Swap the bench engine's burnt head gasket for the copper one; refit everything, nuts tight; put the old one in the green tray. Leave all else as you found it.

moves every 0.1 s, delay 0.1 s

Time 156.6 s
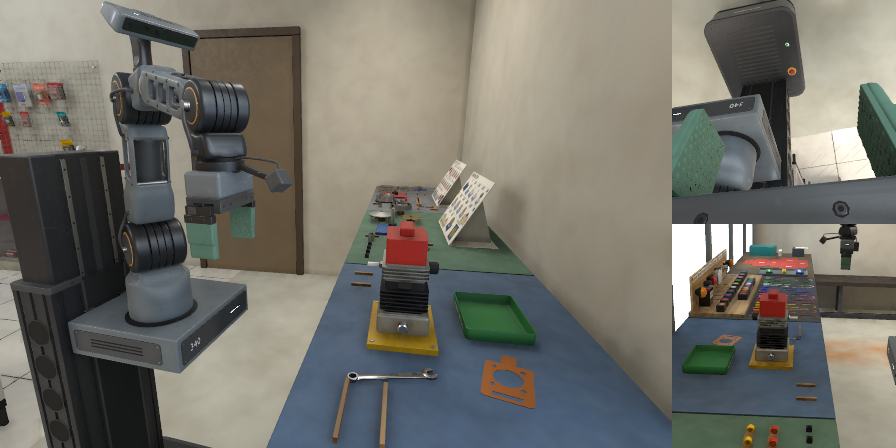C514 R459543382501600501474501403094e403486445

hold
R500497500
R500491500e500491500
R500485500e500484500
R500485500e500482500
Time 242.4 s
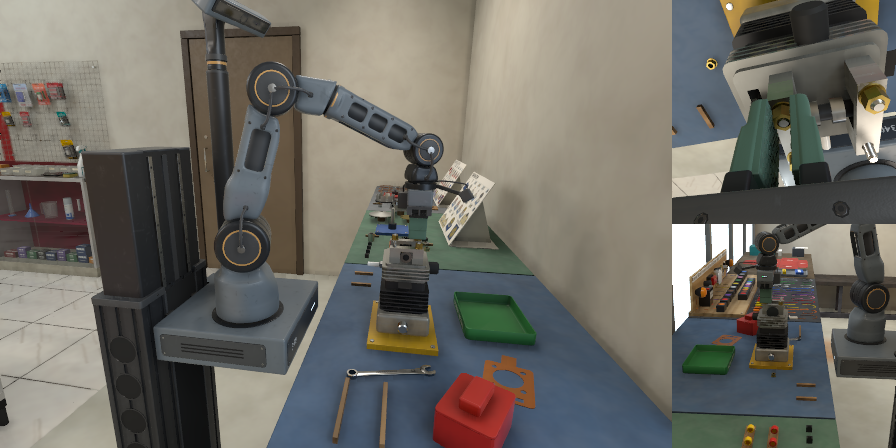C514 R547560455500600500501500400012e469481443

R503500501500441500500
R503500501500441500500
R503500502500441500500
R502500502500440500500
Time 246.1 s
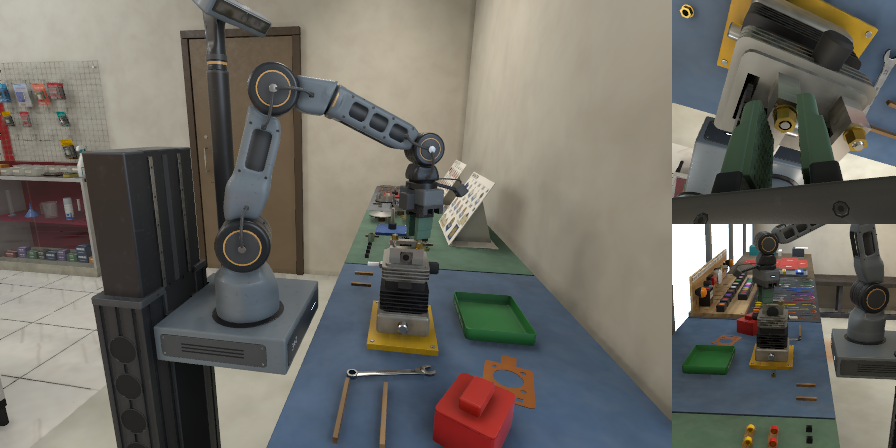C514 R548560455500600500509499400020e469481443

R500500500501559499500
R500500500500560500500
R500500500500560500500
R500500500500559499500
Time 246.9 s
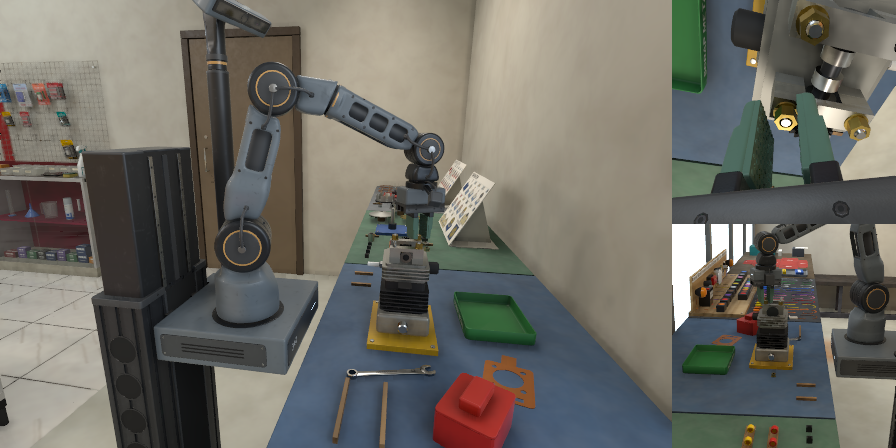C514 R548560455500600499400500498020e469481443

R500500500501555499480
R500500499500535500500
R500500500500513500500
R500500500
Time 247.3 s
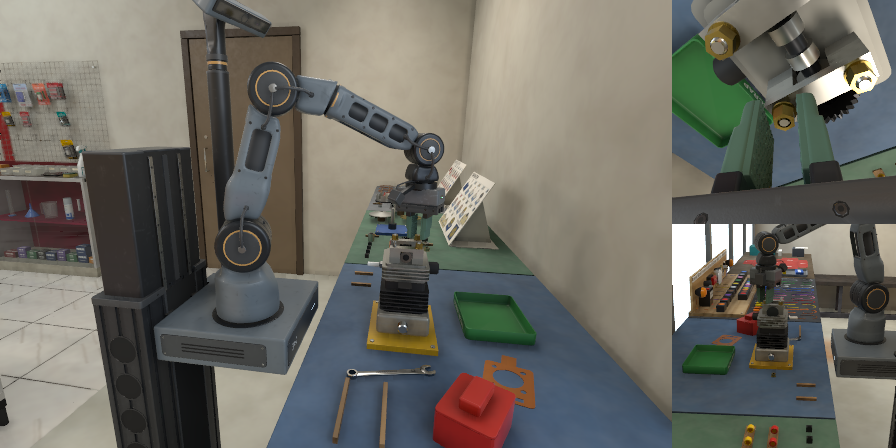C514 R548560455500600500418500558013e469481443

R500500500500500500500
hold
R500500500500496500500
R500500500500476500500
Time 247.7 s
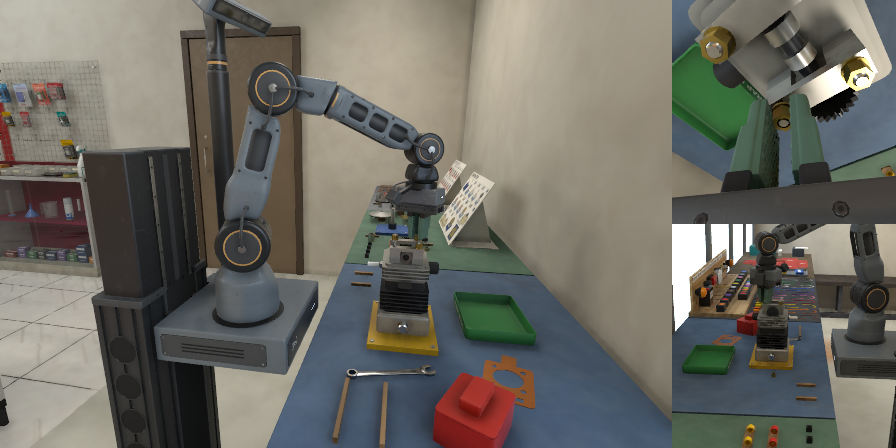C514 R548560455500600500418500557012e469481443

R500500500500454501500
R501500500500443501500
R501500500500441501500
R501500500500441500500
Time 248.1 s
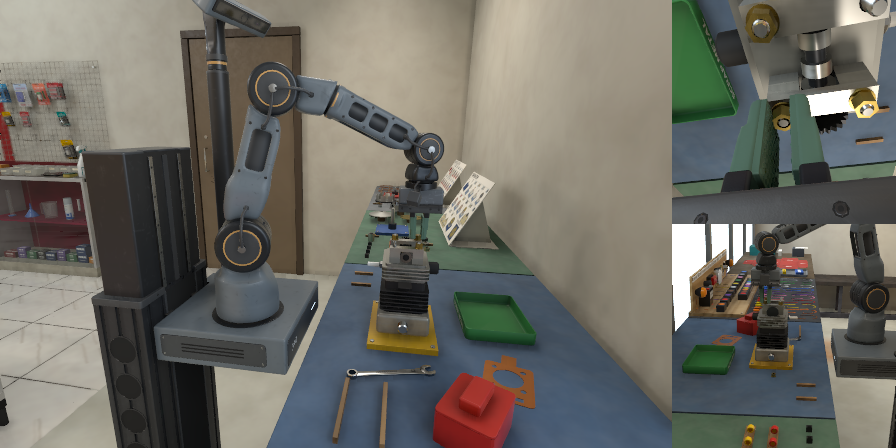C514 R548560455500600500401500484012e469481443

R501500500500441500500
R502500500500440500500
R502500500500440501500
R502500500500441501500
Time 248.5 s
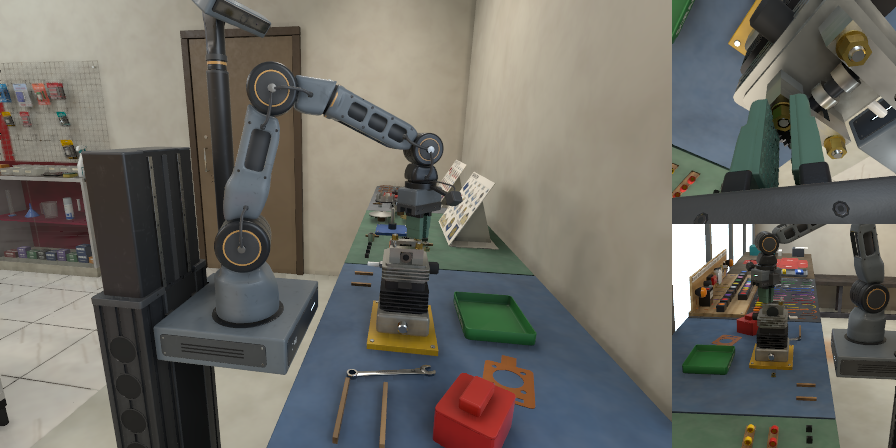C514 R548560455500600500449500414012e469481443

R502500500500441500500
R502500500500441500500
R502500501500441500500
R502500501500441500500
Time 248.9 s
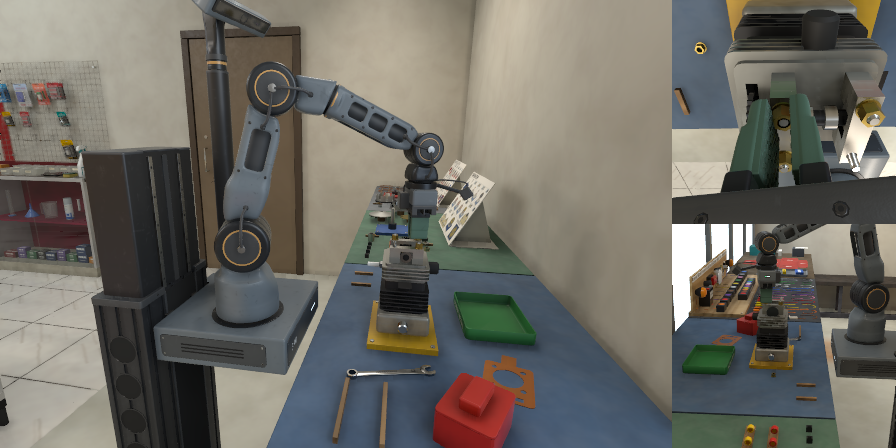C514 R548560455500600500522500402012e469481443

R502500501500440500500
R502500501500440500500
R502500502500441500500
R502500502500441501500
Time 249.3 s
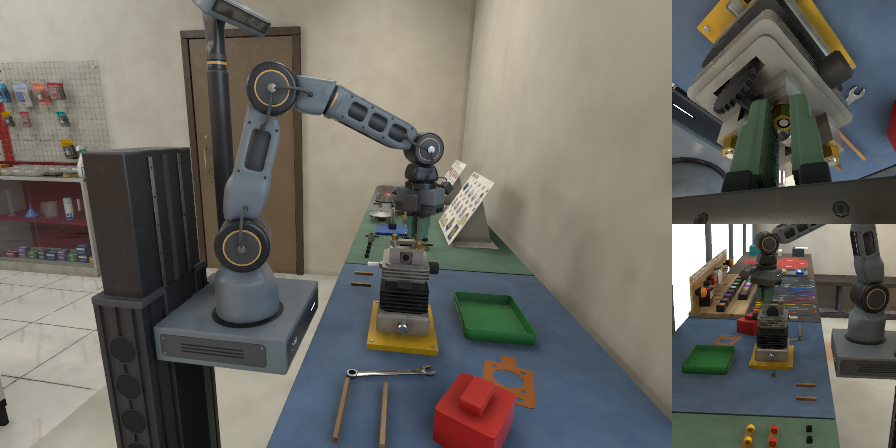C514 R548560454500600500593500464012e469481443

R502500502500441501500
R501500502500441500500
R501499502500440500500
R501499502500440501500
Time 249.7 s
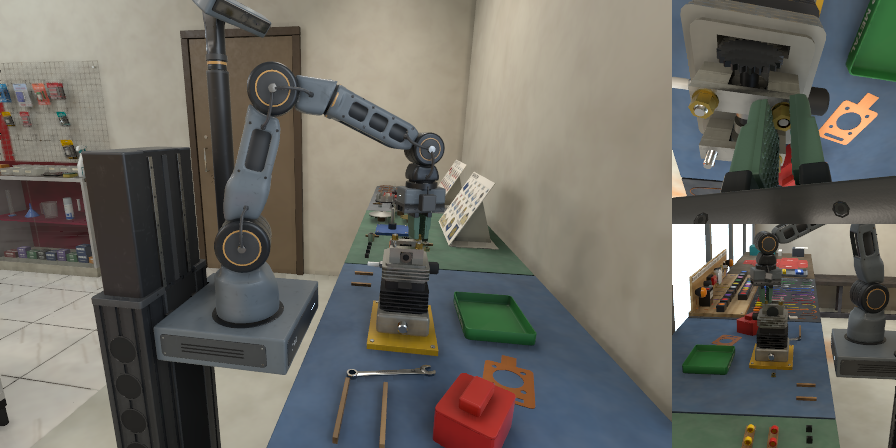C514 R548560454500600499592500539012e469481443

R501499502500441501500
R500499502500441501500
R500499502500445501500
R500500501500465500500
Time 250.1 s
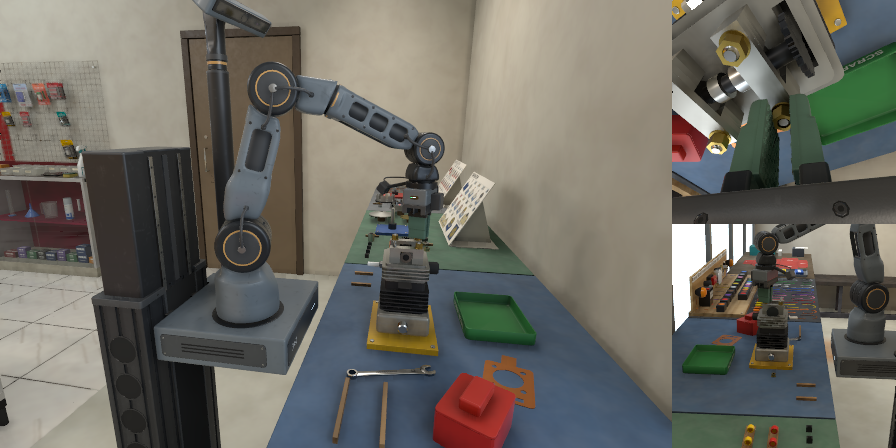C514 R548560455500600499530500595012e469481443

R500500501501486500500
hold
hold
R500500501500501500510
